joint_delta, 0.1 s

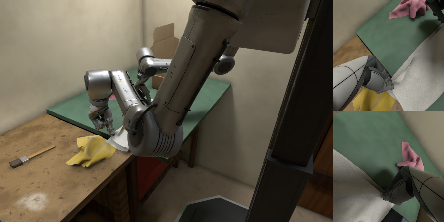R joints 19 12 -42 89 6 -93 40, 519 -128 831, -43 -20 -88, 90 -2 -43, 0, tips 17 42 135, 18 56 136, 7 48 68, -11 46 61. L joints 13 20 -33 98 22 -83 27, 504 166 831, -42 0 -91, -88 22 41, 0, tips 17 -42 135, 18 -57 136, 7 -49 68, -11 -47 60. Torso joints 914. Base. Camera -27 700 1350, 41 -77 -50, -88 -48 3

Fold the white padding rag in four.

R500500500500500500500501t500507496i501495497m500499506r500498505 Lt500492496i501505497m500501506r500502505 B500500500
